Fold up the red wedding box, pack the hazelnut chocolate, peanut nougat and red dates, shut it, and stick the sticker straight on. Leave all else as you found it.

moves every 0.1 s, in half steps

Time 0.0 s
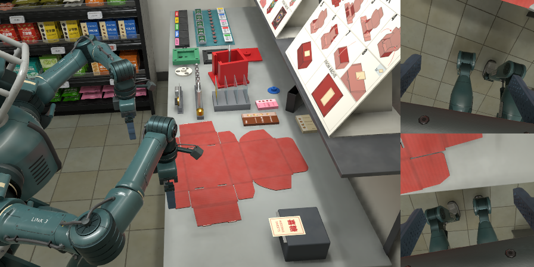C539 R472692425500600500517500401110e446647356 L436692497500600499517499401110e394647560

hold
R500494500 L500494500
R500480500e500482500 L500480500e500482500
R500464500e500464500 L500466500e500464500
R500460500e500458500 L500460500e500458500
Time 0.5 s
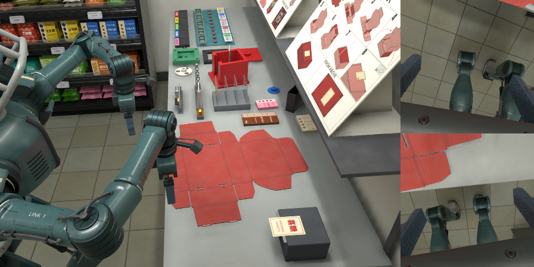C539 R472687425500600500517500401110e446643356 L436687497500600499517499401110e394643560

R500468500e500464500 L500466500e500464500
R500482500e500478500 L500480500e500478500
hold
hold
hold
hold
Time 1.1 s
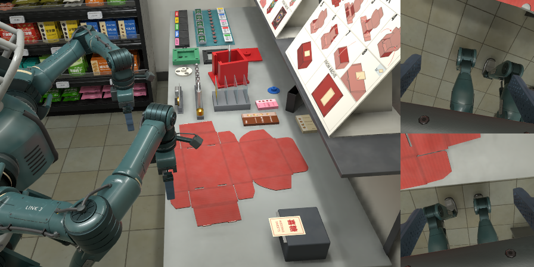C539 R472683425500600500517500401110e446638356 L435683497500600499517499401110e394638560

B501501500
B508505499
B520511498
B533519497
B543525496
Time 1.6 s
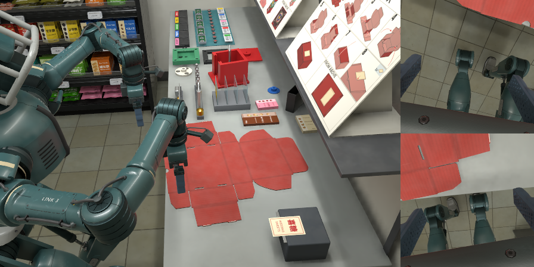C539 R481683432500600500516500401110e453638361 L445683504500600500516500401110e402638566

B548528495
B549528494
B546526495
L500500500 B540523496
B530517497
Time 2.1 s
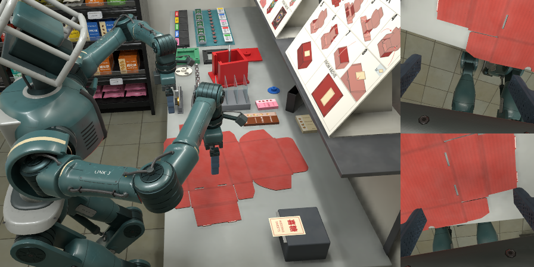C539 R502683447500600500515500401110e474638378 L467683520500600499514499401110e427638584

B517510498
hold
hold
hold
hold
